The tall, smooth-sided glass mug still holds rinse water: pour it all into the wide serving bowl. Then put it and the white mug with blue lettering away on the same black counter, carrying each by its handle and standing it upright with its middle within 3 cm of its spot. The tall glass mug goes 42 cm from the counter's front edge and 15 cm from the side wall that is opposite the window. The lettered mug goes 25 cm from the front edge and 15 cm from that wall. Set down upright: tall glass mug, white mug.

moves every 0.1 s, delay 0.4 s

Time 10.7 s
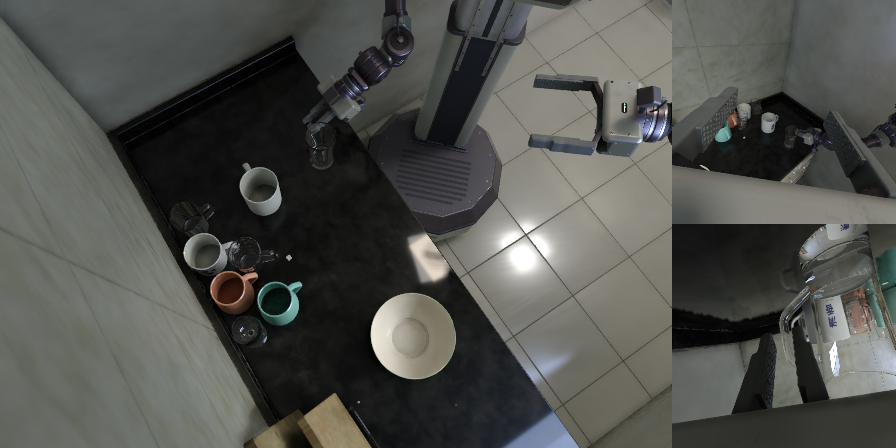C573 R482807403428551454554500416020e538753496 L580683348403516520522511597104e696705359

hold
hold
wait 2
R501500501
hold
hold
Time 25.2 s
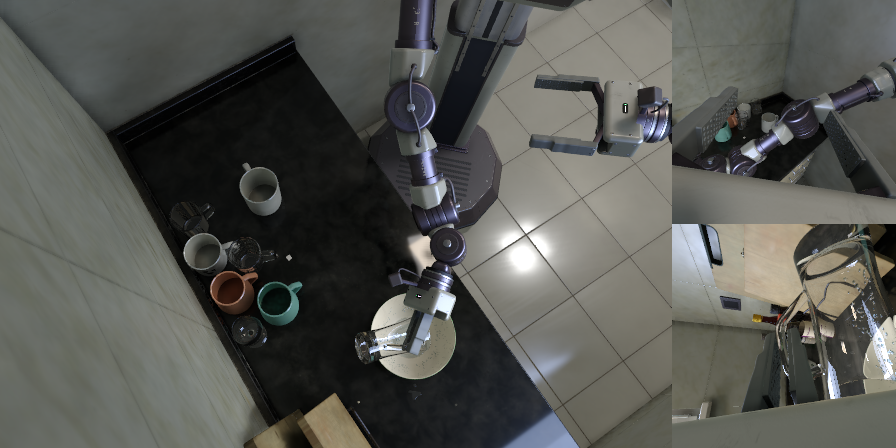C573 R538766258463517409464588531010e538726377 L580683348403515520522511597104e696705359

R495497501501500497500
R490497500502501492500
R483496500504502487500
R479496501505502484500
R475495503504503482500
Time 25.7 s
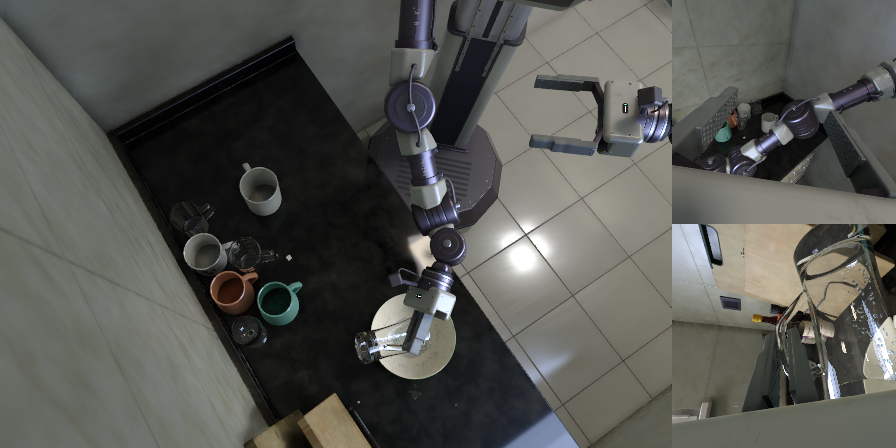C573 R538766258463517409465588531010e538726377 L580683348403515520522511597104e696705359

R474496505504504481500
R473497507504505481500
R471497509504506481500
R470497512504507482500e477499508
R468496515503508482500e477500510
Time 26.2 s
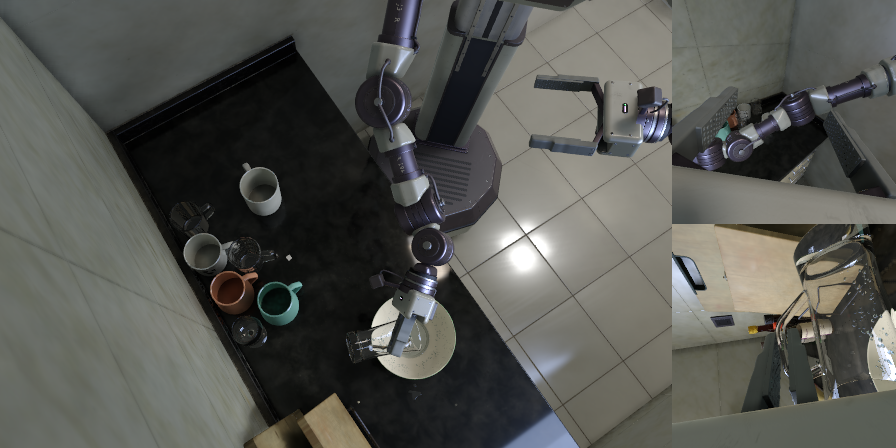C573 R530765257465531411486592537010e526725378 L580683348403515520522511597104e696705359

R467498519502508482500
R466498521501509482500
R466498524501510482500
R466498526500511482500
R464499530500511483500
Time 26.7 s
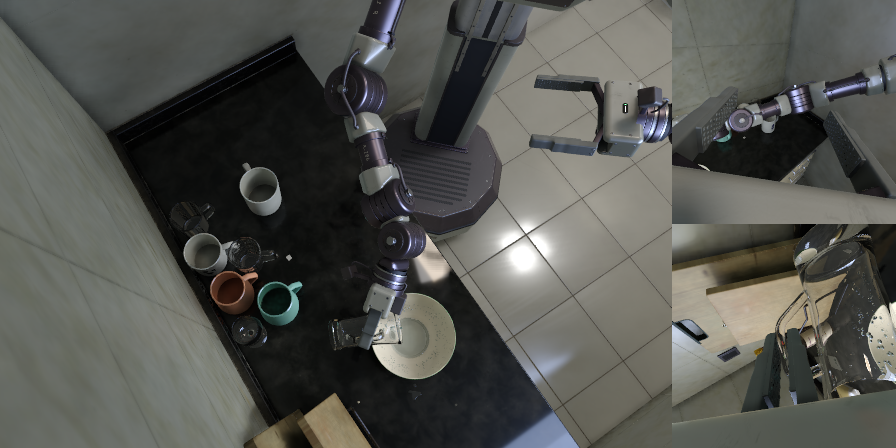C573 R514765262469549418525587542010e513725383 L580683348403515520522511597104e696705359

R464499531499511484500
R463499534498512484500
R463499536498513484500
R462499539497514484500
R463499540497514485500
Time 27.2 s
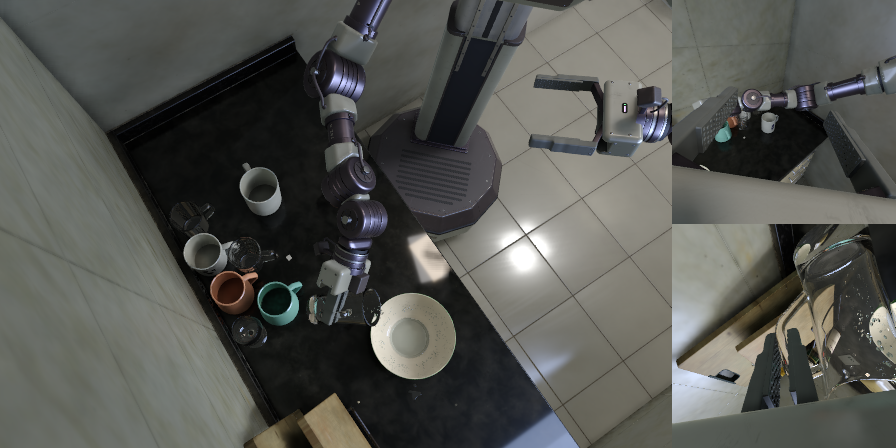C573 R497765275472558424557574535010e502731394 L580683348403516520522511597104e696705359

R462500543496514486500
R462500544495515486500
R462501546495515487500
R462501547494516487500
R462501548494516488500
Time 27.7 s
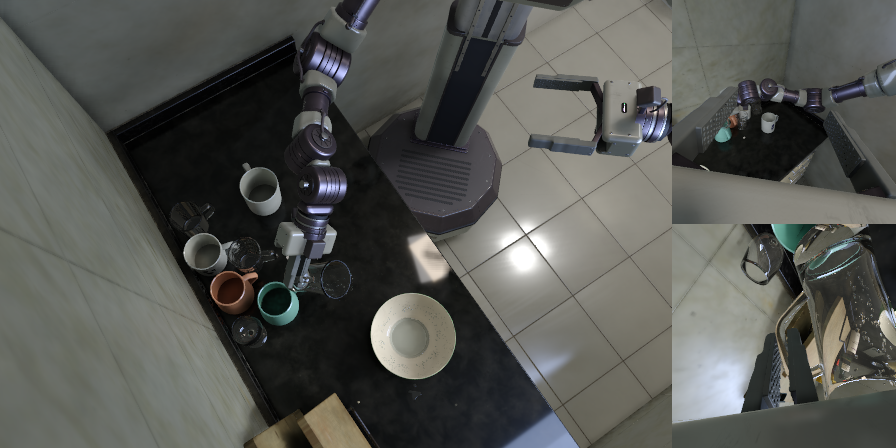C573 R480765291472562427579558518010e496738409 L580683348403516520522511597104e696705359

R462502548493517489500
R462502549493517490500e498508534
R463503549493517491500e499507534
R463503549493518492500
R464504550493518493500
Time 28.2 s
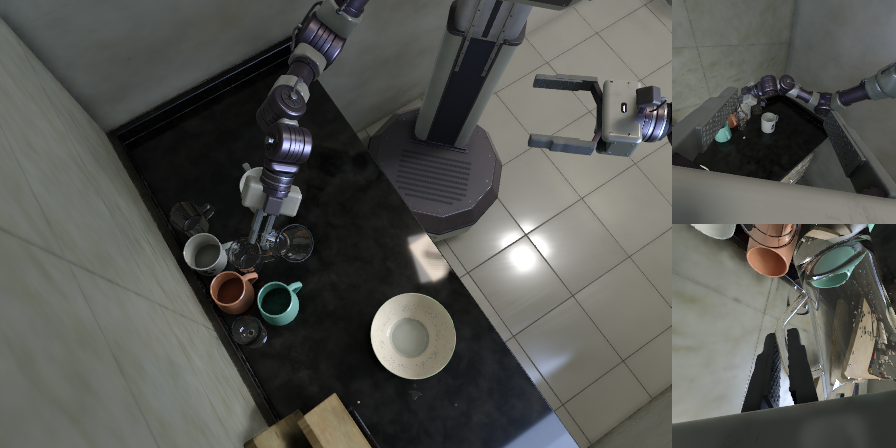C573 R458766316466562429592537488010e494746427 L580683348403516520522511597104e696705359

R464504550493518494500
R463505551493518494500
R463507551492519495500
R463509551492520496500
R464511551493520497500
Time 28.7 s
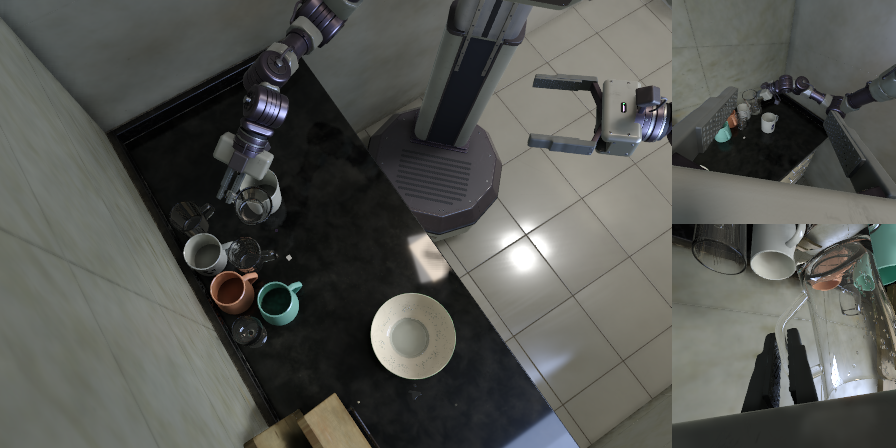C573 R439768341454559434588521457010e495750445 L579683348403516520522511597104e696705359

R464511550494520497500
R465514550494520498500
R466517549494520498500
R466521548495520499500
R467524548495521500500
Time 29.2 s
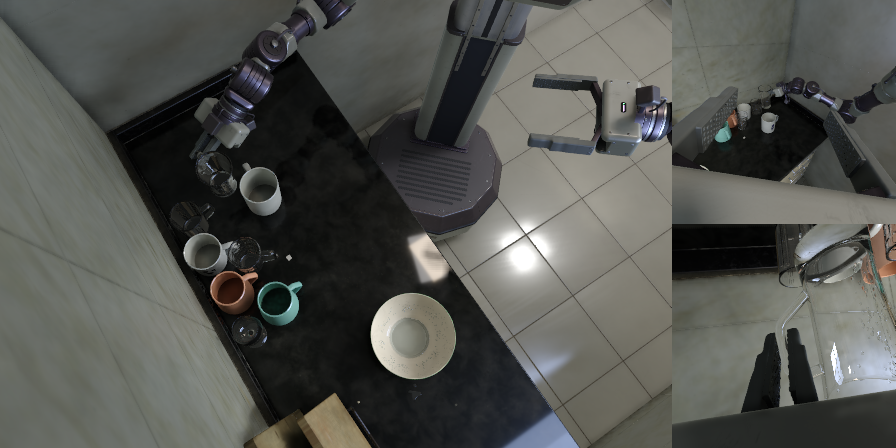C573 R421773366437555445570508429010e499753460 L579683349403516520522511597104e696705359

R469529545496520500500
R472535542497519500500
R477540534497516500500
R484544526498513500500
R492539516499508500500
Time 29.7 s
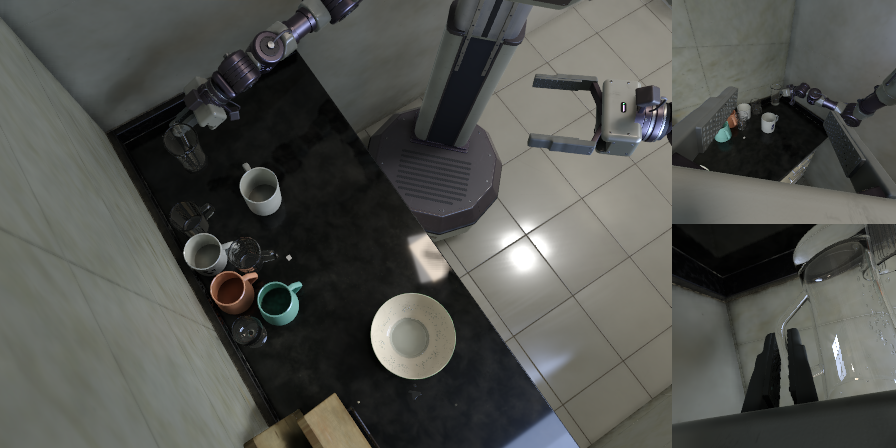C573 R403784391422552465541499409010e504754464 L579683349403516520522511597104e696705359

R498531507500504500500
R501521502
R502514500
R502506500
hold
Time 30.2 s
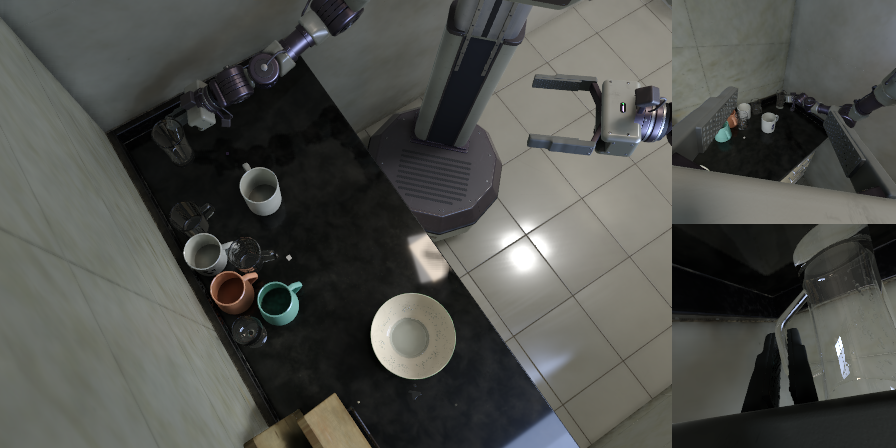C573 R393804405416551482519497402010e504755457 L579683348403516520522511597104e696705359

hold
hold
R501499500500500500500
hold
hold
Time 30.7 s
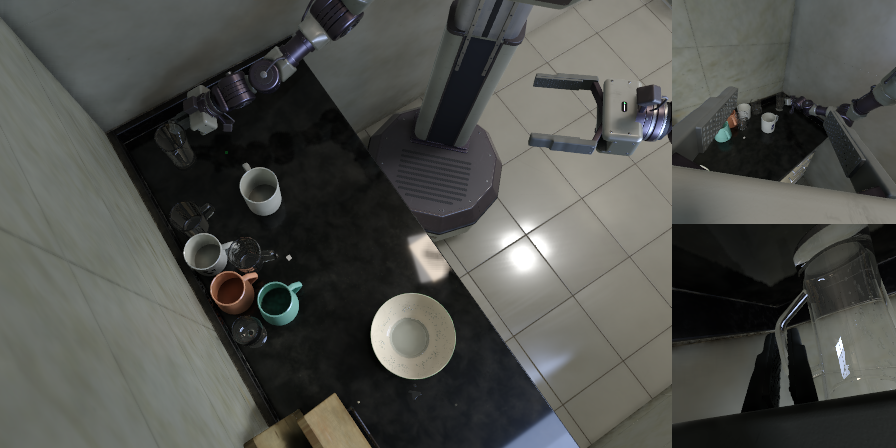C573 R393809405416550482518496402010e504755454 L580683349403516520522512597104e696705359

hold
R501498501
hold
hold
hold
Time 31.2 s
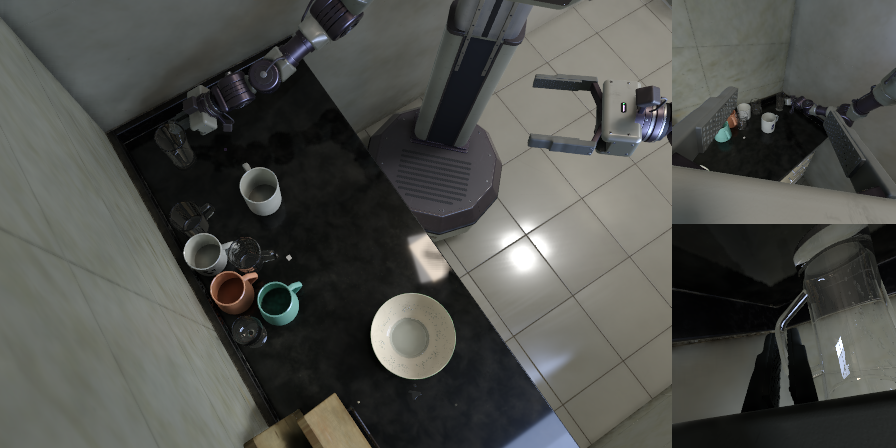C573 R393809405416551482518496402010e504755454 L580683349403516520522511597104e696705359

hold
hold
hold
hold
hold
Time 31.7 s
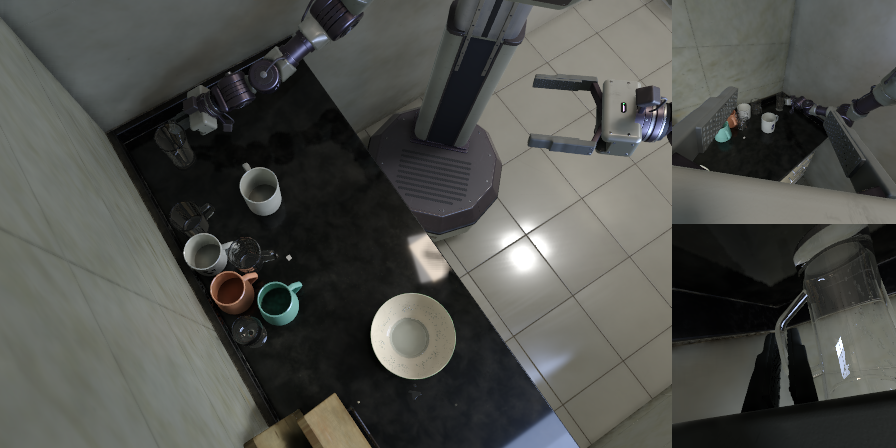C573 R393809405416551482518496402010e504755454 L579683348403516520522511597104e696705359

R501499501500500500510
hold
hold
hold
R505497501
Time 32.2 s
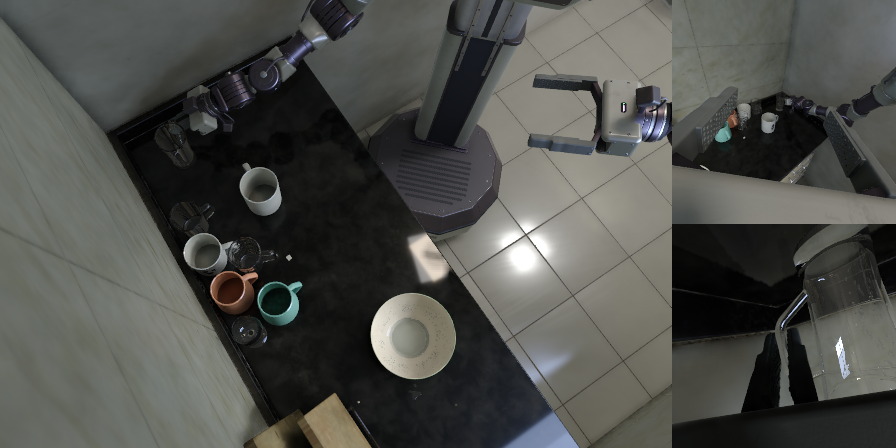C573 R393809405416551482518496402010e504755454 L579683348403516520522511597104e696705359

R512495502500499499500
R518492504
R522488505500500500500
R523487505
R520487505
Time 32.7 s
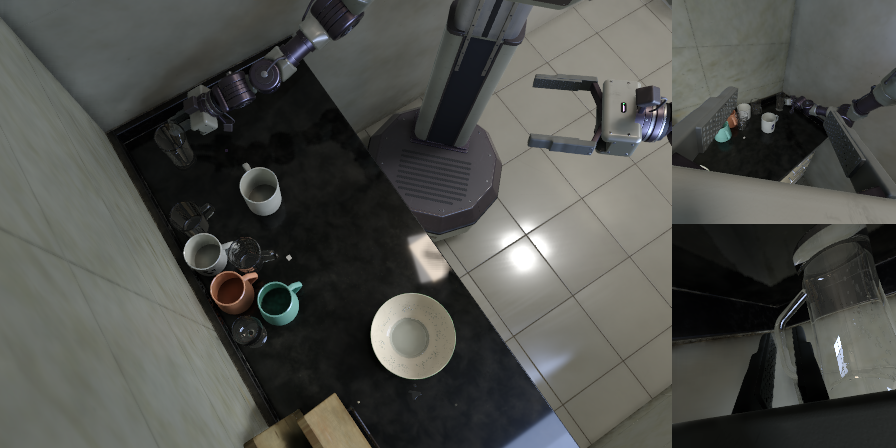C573 R394809405416551482518496402020e504756454 L579683348403516520522511597104e696705359

R515490504
hold
hold
hold
hold
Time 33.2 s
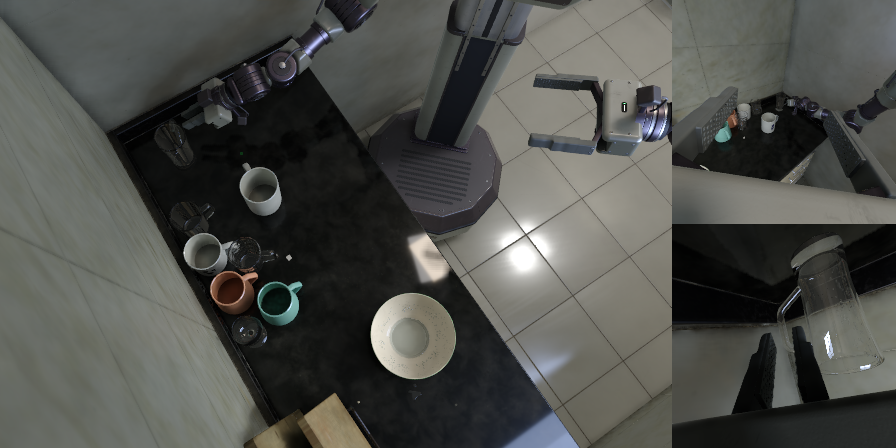C573 R404803407416551482519496402020e512758462 L580683349403516520522512597104e696705359

R510496498500498500503
R520492496500497500500
R533489492501495501500
R541486489501493501500
R547487485501491501500
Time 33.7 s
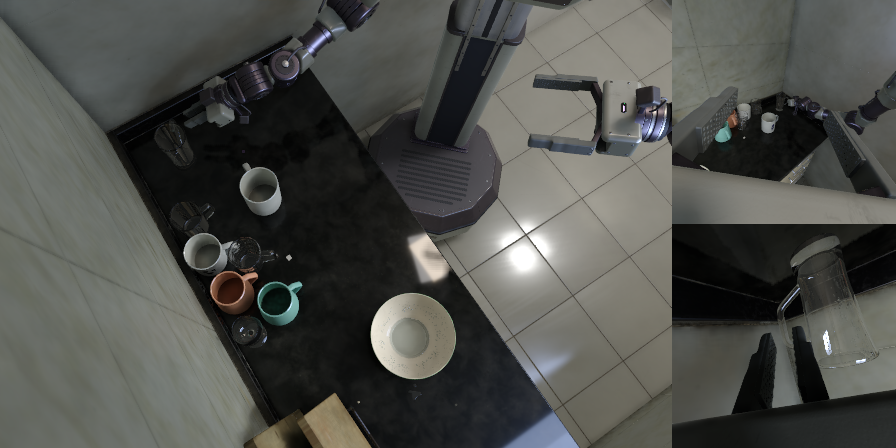C573 R405803407416551482519496402020e513759463 L579683348403516520522511597104e696705359

R549488483500491501500
R550491480500490501500
R550495477501489501500e521502510
R548502474501488501500
R543509473501488501500
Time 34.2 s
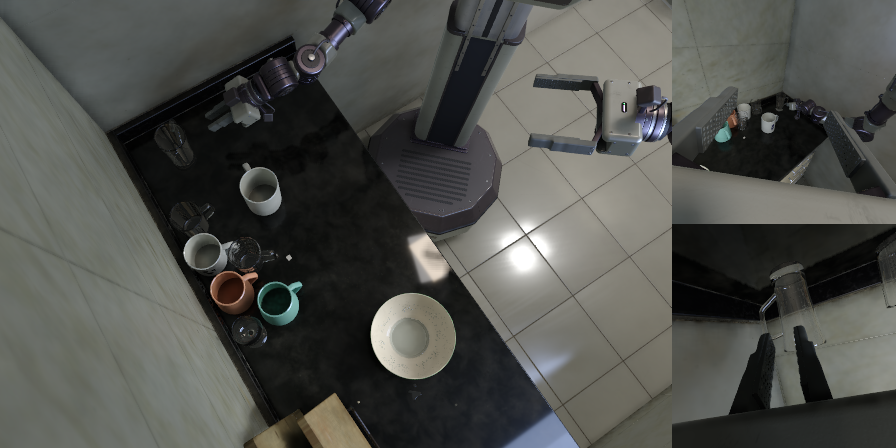C573 R423797401418551473530498405023e523761470 L580683349403516520522512597104e696705359

R533516476501490501500
R523521480500492500500
R512522487500495500500
R504519493
R500511497
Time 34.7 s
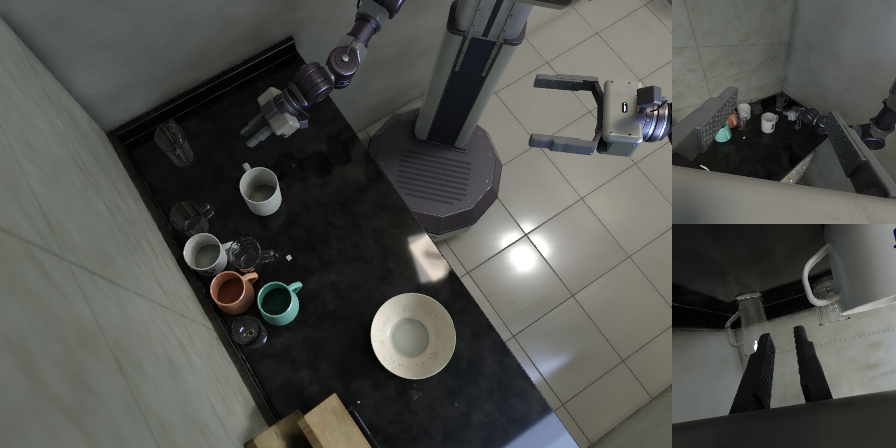C573 R447798388424550459548500412023e534762474 L580683348403516520522511597104e696705359

hold
hold
hold
hold
hold
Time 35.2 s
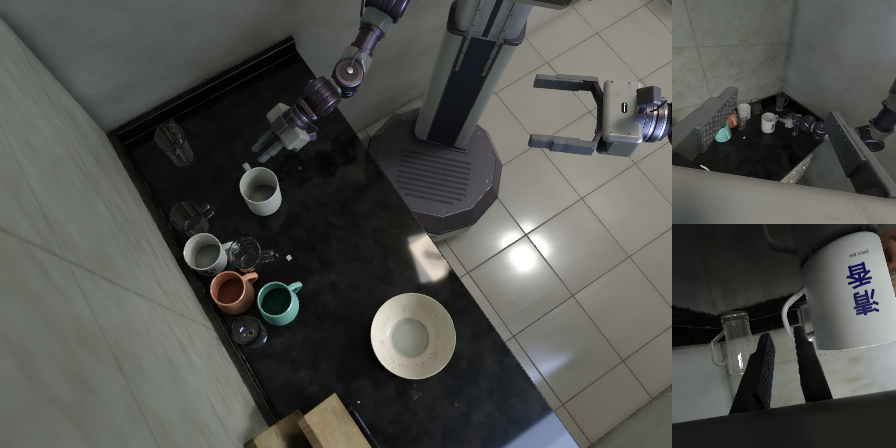C573 R451806383426550455552500415023e535763471 L580683348403516520522511597104e696705359

hold
hold
R493504497500499500500
R486508492
R482510490500499500500
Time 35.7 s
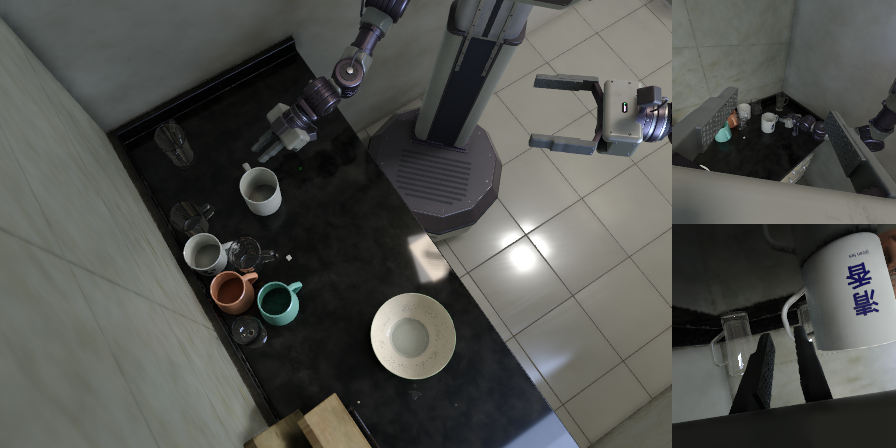C573 R451806383426550455552500415023e535763471 L580683348403516520522512597104e696705359

R484510490
R487509492500499500500
R488507493
R490507494
R490506494
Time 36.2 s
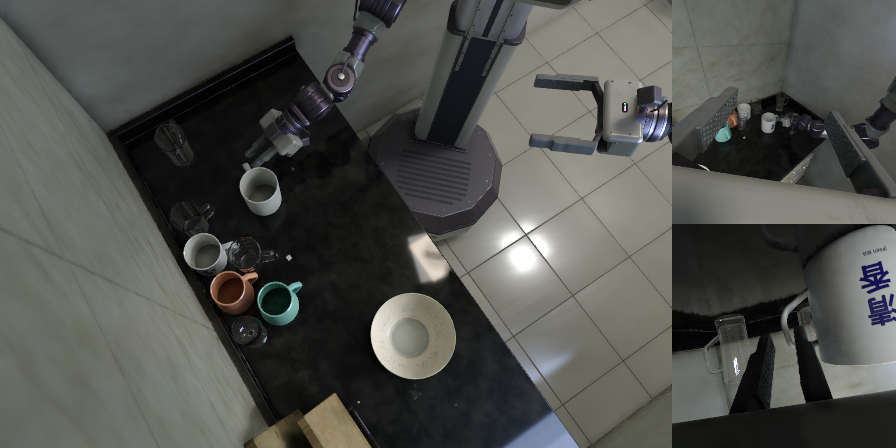C573 R446809380427550454553500415023e532763468 L580683349403516520522512597104e696705359

R494504497
hold
hold
hold
hold
